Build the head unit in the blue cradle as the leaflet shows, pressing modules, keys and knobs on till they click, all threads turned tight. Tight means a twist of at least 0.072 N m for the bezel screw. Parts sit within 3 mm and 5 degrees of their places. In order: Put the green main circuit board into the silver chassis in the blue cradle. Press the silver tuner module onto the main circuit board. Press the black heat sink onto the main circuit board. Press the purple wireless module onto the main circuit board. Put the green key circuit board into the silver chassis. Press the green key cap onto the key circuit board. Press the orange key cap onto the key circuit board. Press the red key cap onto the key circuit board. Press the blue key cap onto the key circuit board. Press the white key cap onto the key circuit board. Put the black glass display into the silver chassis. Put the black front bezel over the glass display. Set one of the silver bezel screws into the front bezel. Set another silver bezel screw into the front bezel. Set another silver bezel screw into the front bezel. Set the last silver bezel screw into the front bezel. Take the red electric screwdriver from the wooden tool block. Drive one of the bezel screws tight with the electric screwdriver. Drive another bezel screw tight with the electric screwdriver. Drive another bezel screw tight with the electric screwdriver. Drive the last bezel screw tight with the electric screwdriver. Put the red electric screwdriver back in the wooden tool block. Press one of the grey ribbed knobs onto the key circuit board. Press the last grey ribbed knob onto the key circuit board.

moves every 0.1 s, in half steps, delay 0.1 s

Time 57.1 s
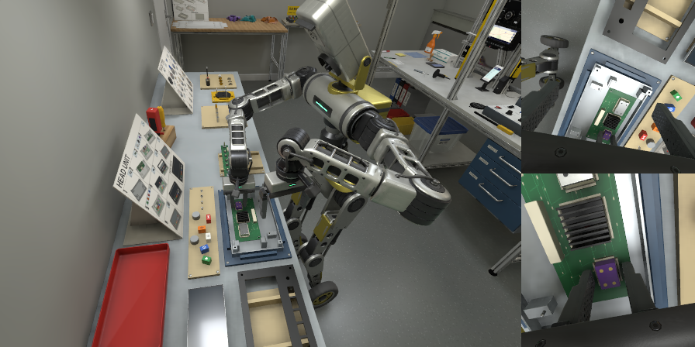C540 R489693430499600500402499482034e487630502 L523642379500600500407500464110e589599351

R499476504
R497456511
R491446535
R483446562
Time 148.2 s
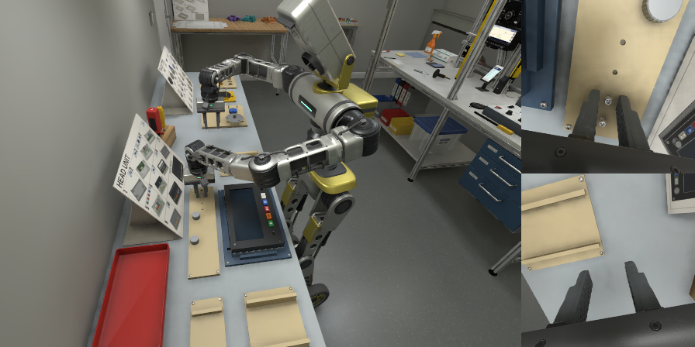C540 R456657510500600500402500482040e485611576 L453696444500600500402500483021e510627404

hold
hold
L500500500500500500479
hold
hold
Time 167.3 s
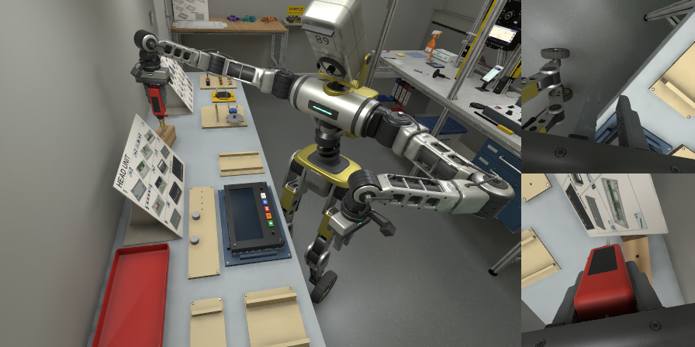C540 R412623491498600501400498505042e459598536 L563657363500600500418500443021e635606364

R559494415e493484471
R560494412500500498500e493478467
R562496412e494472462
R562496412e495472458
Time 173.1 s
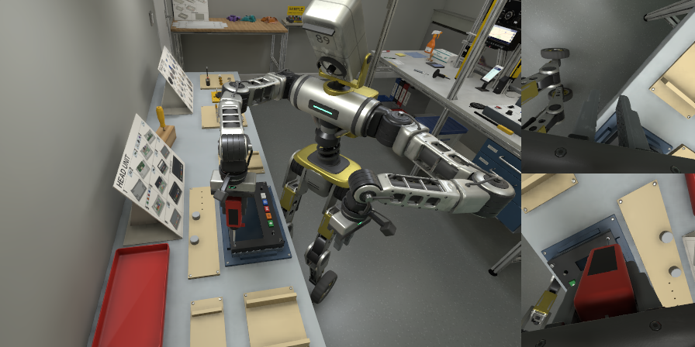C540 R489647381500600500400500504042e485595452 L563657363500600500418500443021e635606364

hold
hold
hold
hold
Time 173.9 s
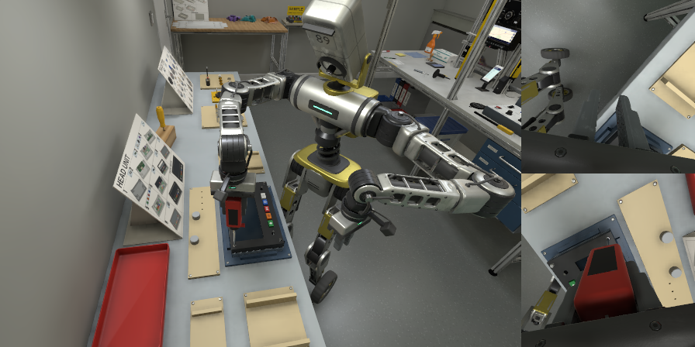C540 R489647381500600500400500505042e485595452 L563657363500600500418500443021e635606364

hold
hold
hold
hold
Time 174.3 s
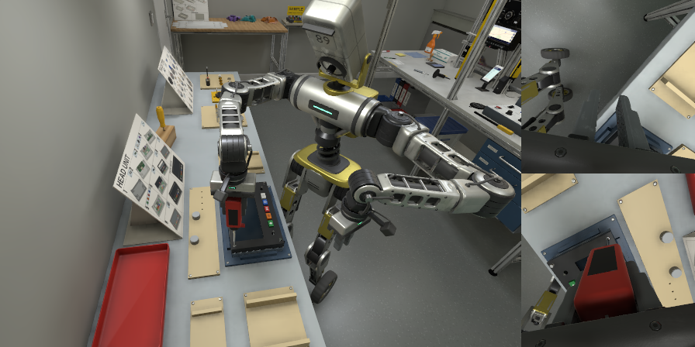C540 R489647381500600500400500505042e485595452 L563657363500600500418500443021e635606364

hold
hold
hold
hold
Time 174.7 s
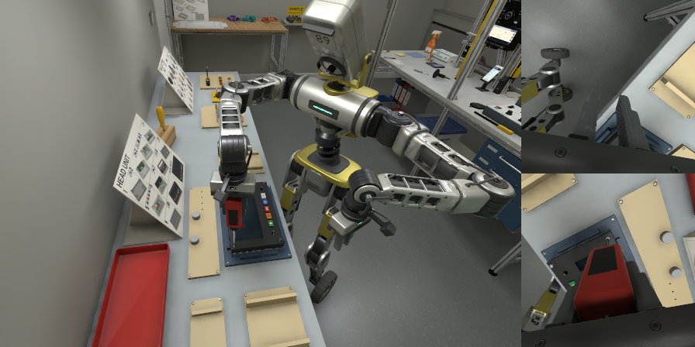C540 R489647381500600500400500504042e485595452 L563657363500600500418500443021e635606364

R498512499500502500500
hold
hold
hold
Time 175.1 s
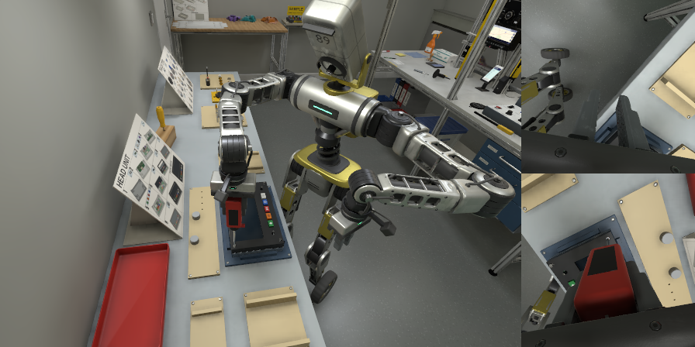C540 R489647381500600500400500503042e485595452 L563657363500600500418500443021e635606364

hold
hold
R498504500
R498498500500504500500
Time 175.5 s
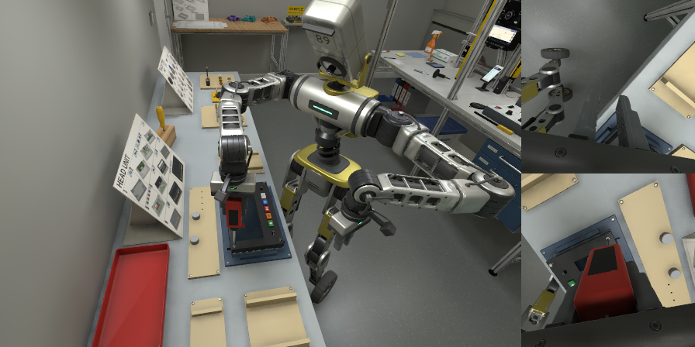C540 R489647381500600500400500503042e485595452 L563657363500600500418500443021e635606364

R498496499500494500500
R500492500500484500500
R502476500500486502500
R506460500
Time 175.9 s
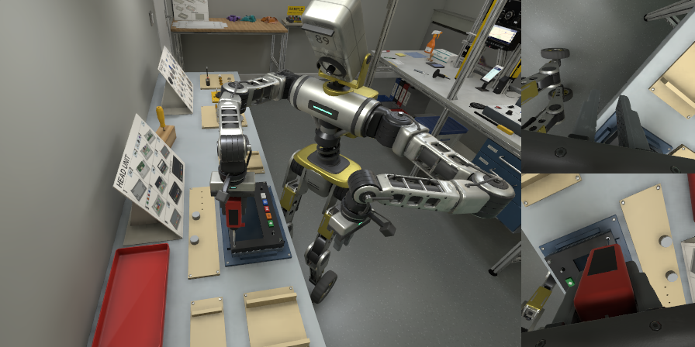C540 R489646381500600500400500496042e485595452 L563657363500600500418500443021e635607364

R528456505500500500500
R552458509500502500500
R574466514500506500500
R589476516500510500500
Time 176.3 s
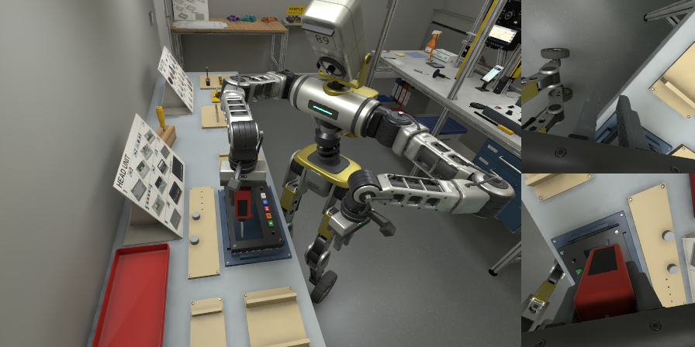C540 R497637382499600500400499496042e486590453 L563657363500600500418500443021e635606364

R593488517500510500500
R593494517500510498500
R585504515501508498500
R571516513502504500500
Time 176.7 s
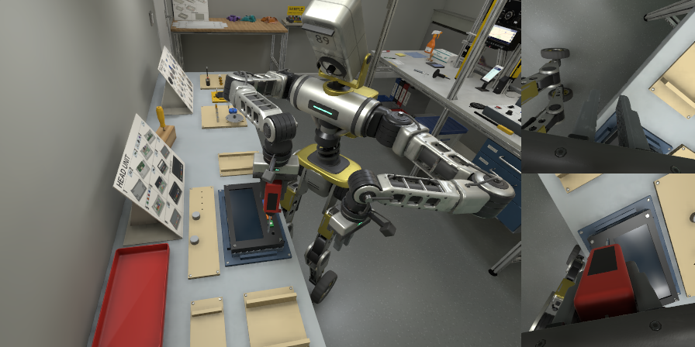C540 R517635386500600500400500504042e488587452 L563657363500600500418500443021e635606364

R543528507500502500500
R517530504
R502518501
R498504500
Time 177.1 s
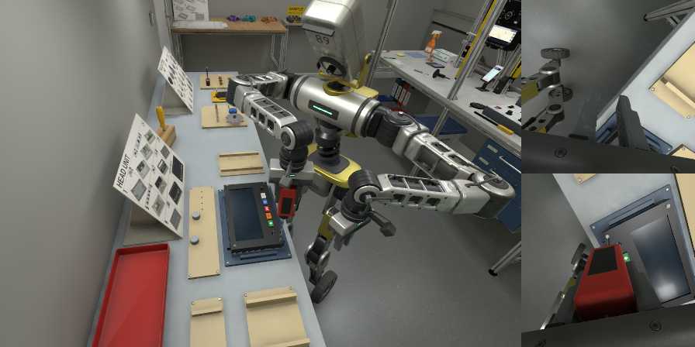C540 R526641387500600500400500505042e490589450 L563657363500600500418500443021e635606364

hold
hold
hold
R500508500
R502518500
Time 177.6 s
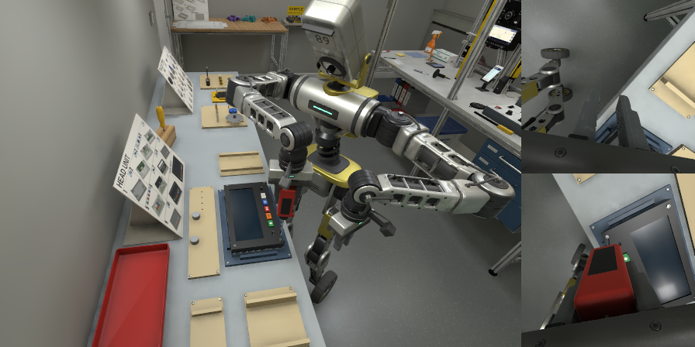C540 R525642387500600500400500505042e490589450 L563657363500600500418500443021e635606364

R502522500
R502518500
R500516500
R500516500
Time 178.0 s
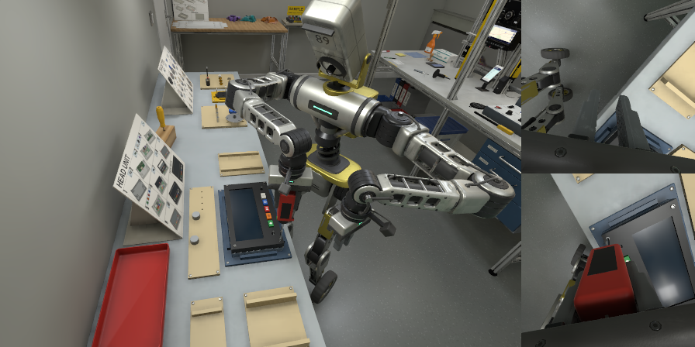C540 R526646387500600500400500505042e490592450 L563657363500600500418500443021e635606364

hold
R498518499
hold
hold
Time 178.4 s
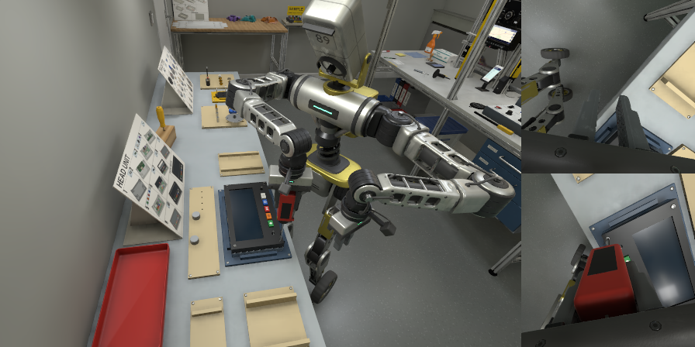C540 R526646387500600500400500505042e490592449 L563657363500600500418500443021e635606364

hold
hold
hold
hold
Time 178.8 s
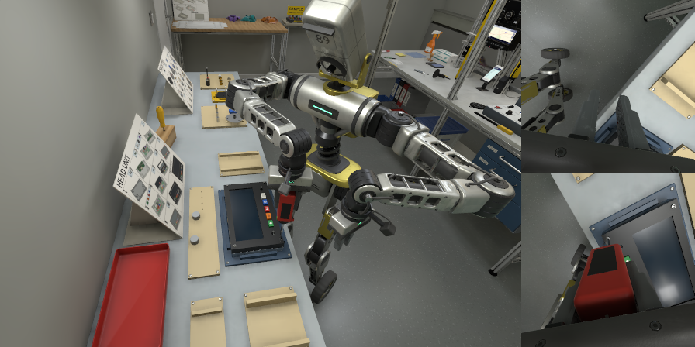C540 R526646387500600500400500505042e490592449 L563657363500600500418500443021e635606364

R498518499
hold
hold
R500518500
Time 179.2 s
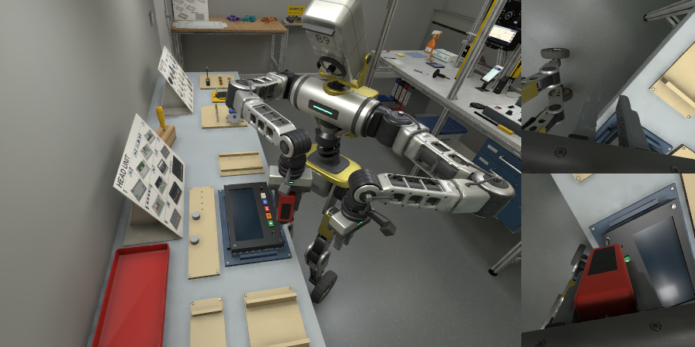C540 R526646387500600500400500505042e490592449 L563657363500600500418500443021e635606364

hold
hold
R498518499
hold
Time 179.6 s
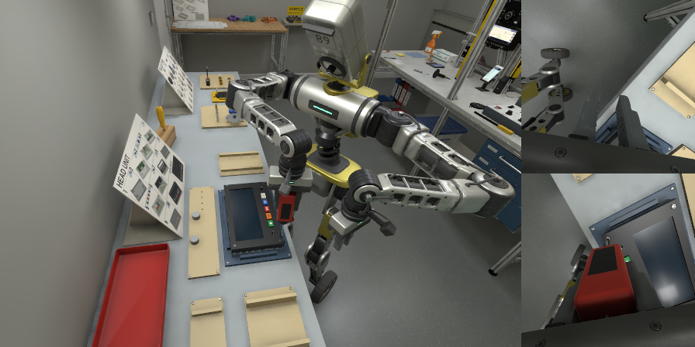C540 R526647387500600500400500505042e490592449 L563657363500600500418500443021e635606364

hold
hold
hold
hold
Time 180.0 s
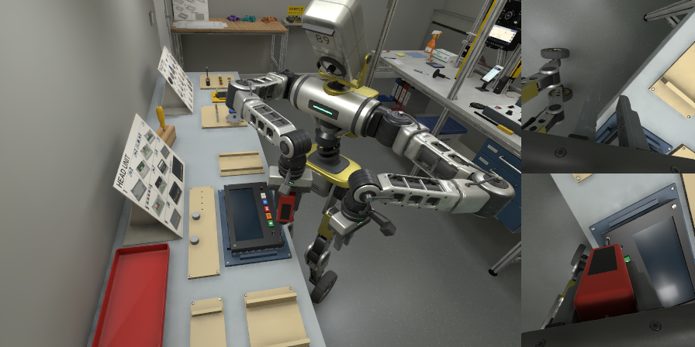C540 R526647387500600500400500505042e490592449 L563657363500600500418500443021e635606364

hold
hold
hold
hold
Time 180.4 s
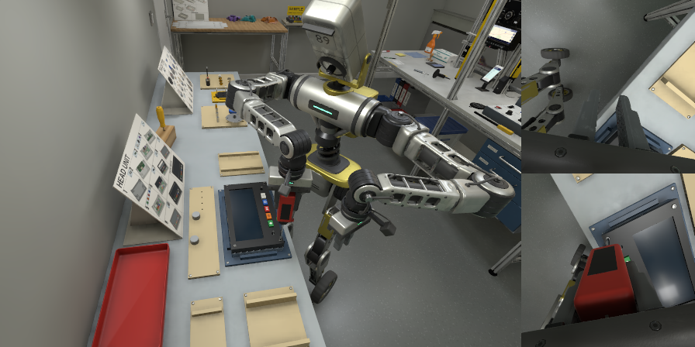C540 R526647387500600500400500505042e490592449 L563657363500600500418500443021e635606364

hold
hold
hold
hold
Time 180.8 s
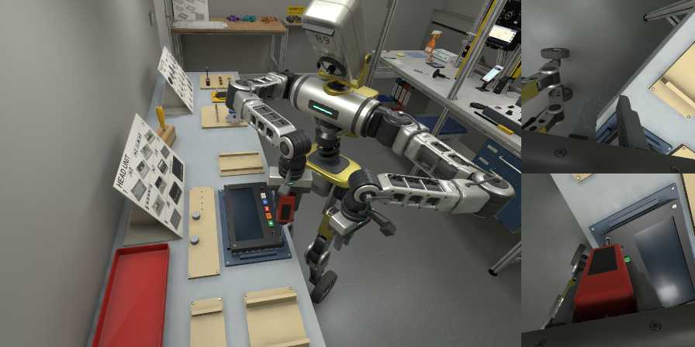C540 R526647387500600500400500505042e490592449 L563657363500600500418500443021e635606364

hold
hold
hold
R498512500500500500500
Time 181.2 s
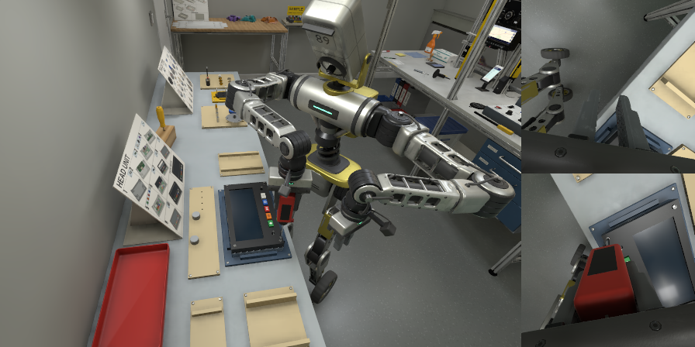C540 R526647387500600500400500505042e490592449 L563657363500600500418500443021e635606364

hold
hold
hold
hold
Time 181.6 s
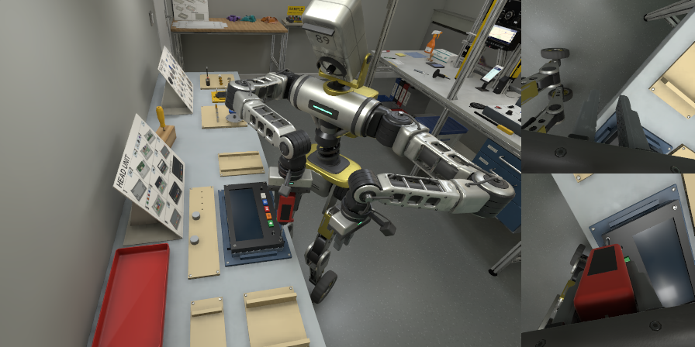C540 R526647387500600500400500504042e490592450 L563657363500600500418500443021e635606364

hold
hold
R498512499
hold
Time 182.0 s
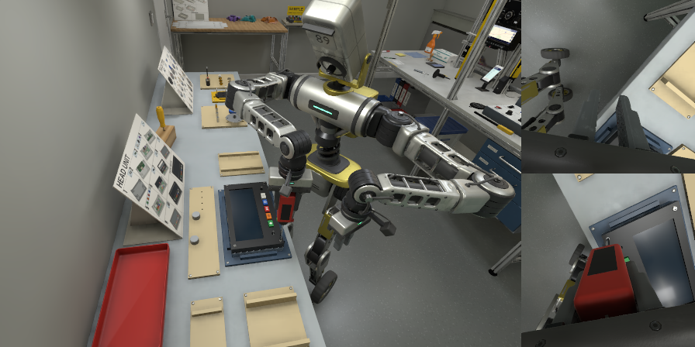C540 R526647387500600500400500502042e490592449 L563657363500600500418500443021e635606364

R498506499
R498498499
R498496499500496500500
R500494500500484500500
R500478502500486500500
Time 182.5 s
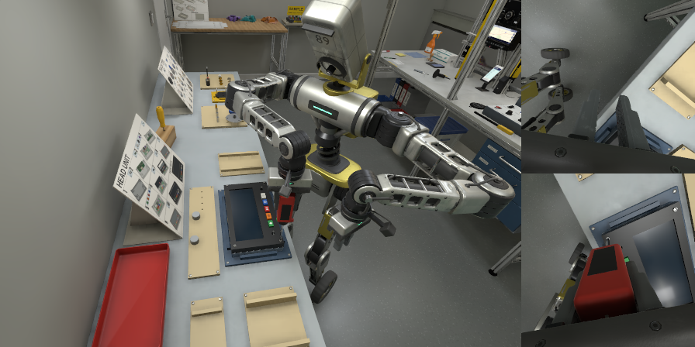C540 R525647387500600501400500499042e490593449 L563657363500600500418500443021e635607364

R499458504500494502500
R496446524
R492442550e468460535
R486450574500502498500e449462552
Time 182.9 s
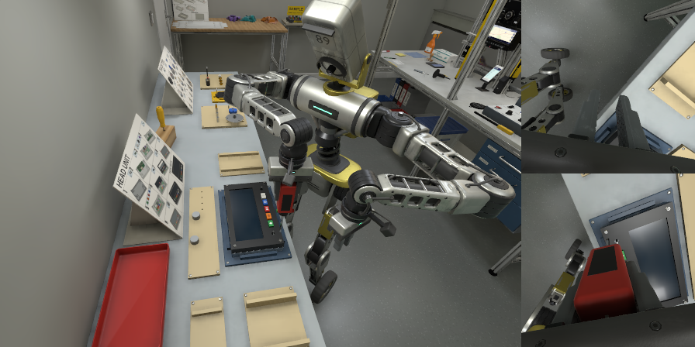C540 R525637392499600500400499495042e487586453 L563657363500600500418500443021e635606364

R483464587500504500500
R483478595500504500500
R482484600502506500500
R481488602502506500500
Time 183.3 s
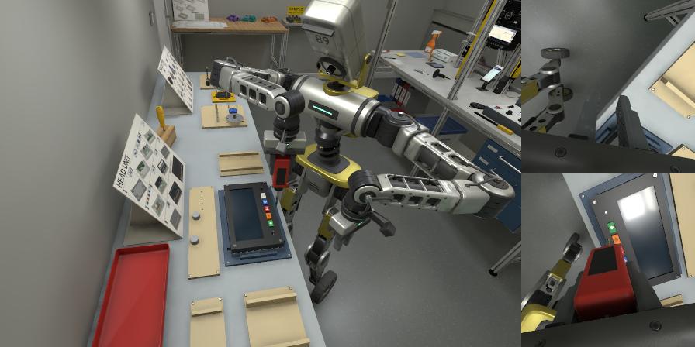C540 R521631410500600499400500497042e477582464 L563657363500600500418500443021e635607364

R481492604502506500500
R481496604502506500500
R483500601502506500500
R482506600502506500500
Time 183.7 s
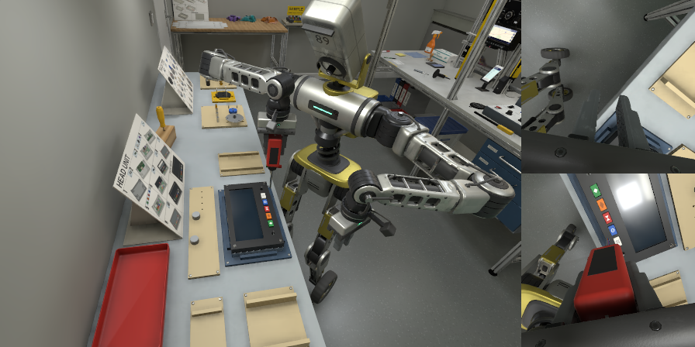C540 R517630433500600500400500502042e466581480 L563657363500600500418500443021e635607364

R483514595
R485524580502502500500
R490536565502502500500
R494542541
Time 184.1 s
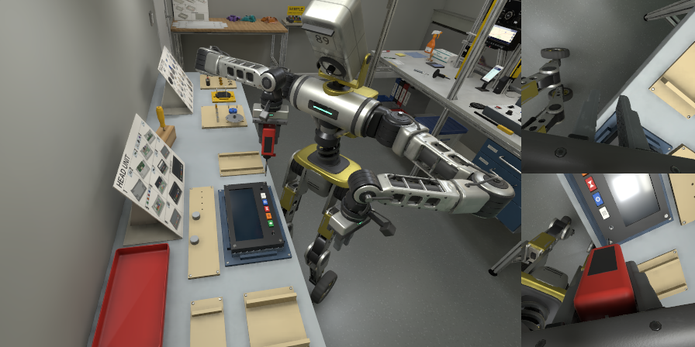C540 R513634452500600500400500504042e459584497 L563657363500600500418500443021e635607364

R498540517e493516514
R499524504
hold
hold
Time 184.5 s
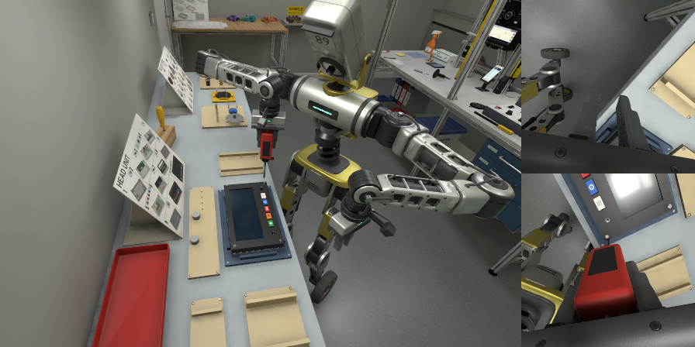C540 R513641456500600501400500505042e458587502 L563657363500600500418500443021e635607364

hold
hold
R501510498
R501520498
R502520500
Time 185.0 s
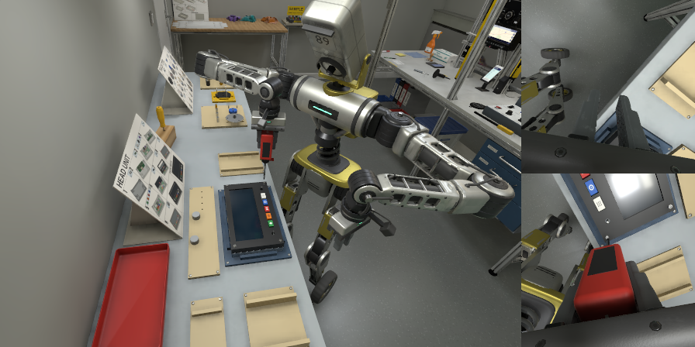C540 R513643455500600501400500505042e457588501 L563657363500600500418500443021e635607364

R502516500
R502516501
R500516500
R498516500
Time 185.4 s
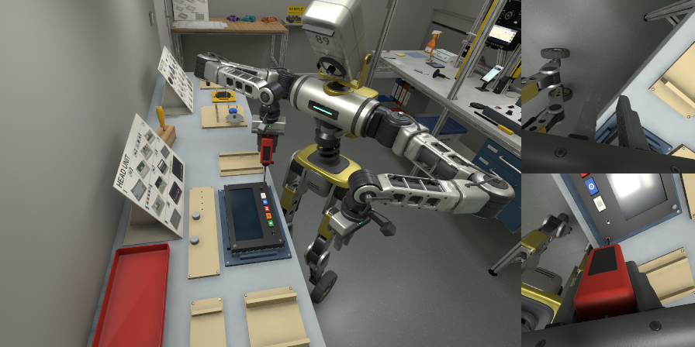C540 R513646455500600501400500505042e457590500 L563657363500600500418500443021e635607364

hold
R498518500
hold
hold
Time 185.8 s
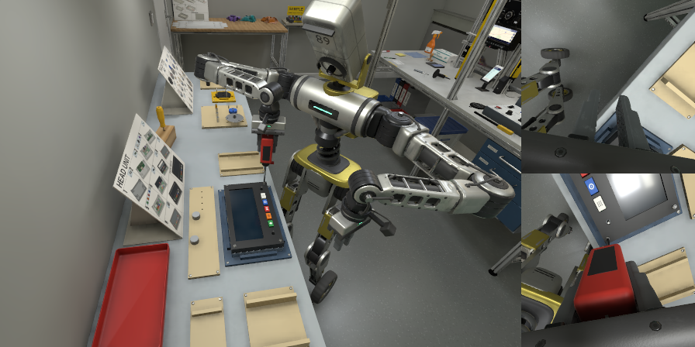C540 R513646455500600501400500505042e457590500 L563657363500600500418500443021e635607364

hold
hold
R498518500
hold
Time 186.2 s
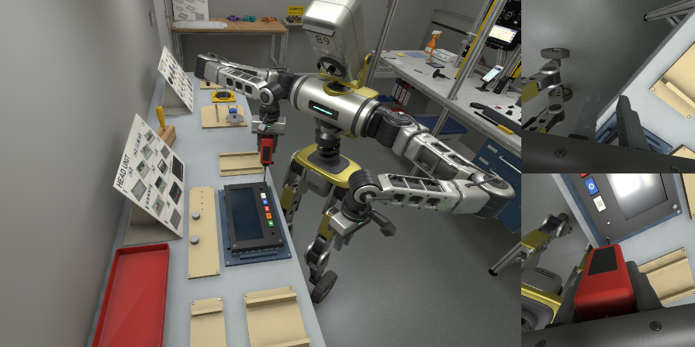C540 R513646455500600501400500505042e457590500 L563657363500600500418500443021e635607364

R498518500
hold
hold
R498518500
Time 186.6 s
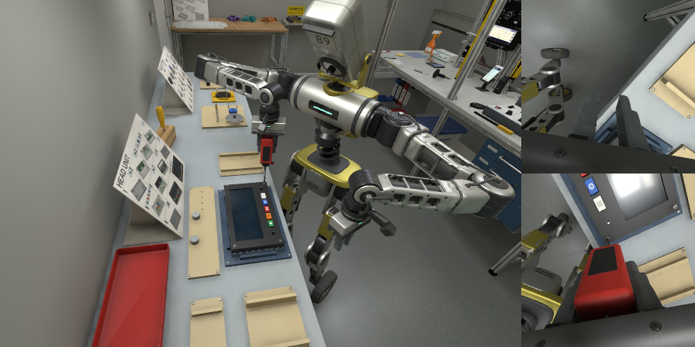C540 R513646455500600501400500505042e457590500 L563657363500600500418500443021e635607364

hold
hold
R498518500
hold
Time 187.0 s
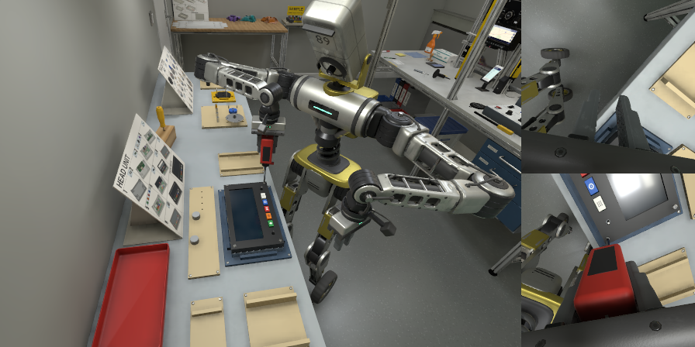C540 R513647455500600501400500505042e457590500 L563657363500600500418500443021e635607364

hold
hold
hold
hold
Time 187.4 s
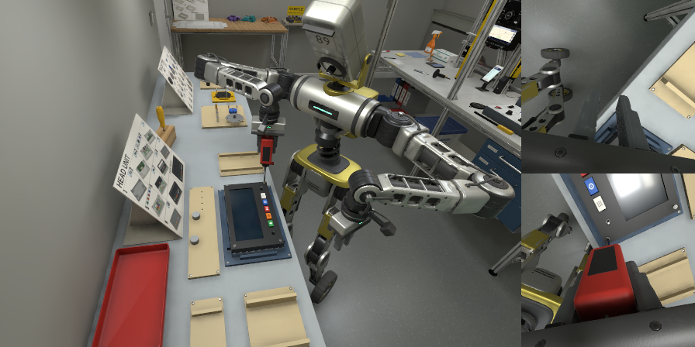C540 R513647455500600501400500505042e457591500 L563657363500600500418500443021e635607364

hold
hold
hold
hold
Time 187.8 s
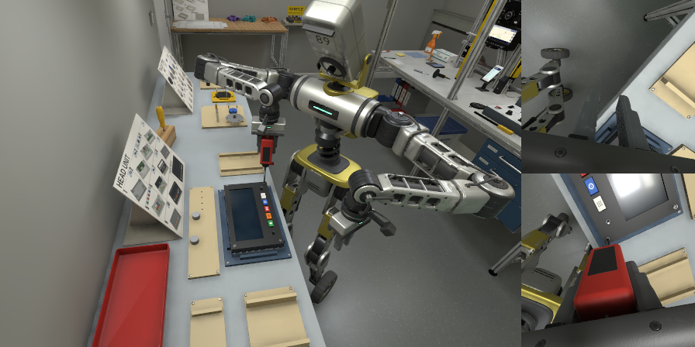C540 R513647455500600501400500505042e457591500 L563657363500600500418500443021e635607364

hold
hold
hold
hold
